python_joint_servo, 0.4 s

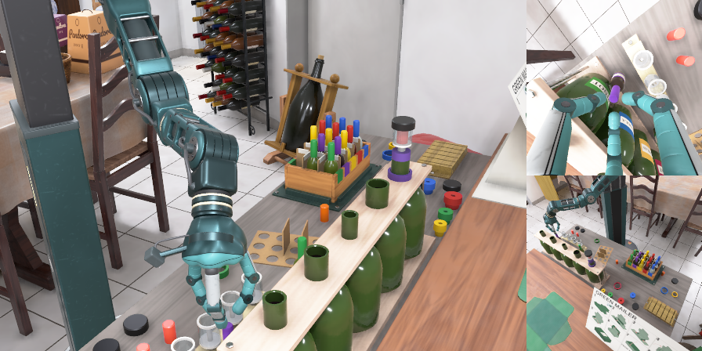R joints 93 48 47 -23 -55 -142, 17 -628 172, 0 -12 -99, 54 84 -10, 29, tips 0 -23 153, 19 11 152, -19 11 152. Torso joints 690. Base. Camera -242 -1294 751, 41 80 -44, 88 -47 -4
arm.servo_j([1.616, 0.841, 0.826, -0.402, -0.958, -2.484])
arm.gripper.move(0.029)
arm.move_thumb(0.000, -0.023, 0.153)
arm.move_index(0.019, 0.011, 0.152)
arm.move_middle(-0.019, 0.011, 0.152)
torso.move(0.690)
base.move(0.000, 0.000, 0.000)

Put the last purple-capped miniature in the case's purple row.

arm.servo_j([1.607, 0.875, 0.693, -0.440, -0.870, -2.423])
arm.move_thumb(0.000, -0.022, 0.153)
arm.move_middle(-0.020, 0.011, 0.152)
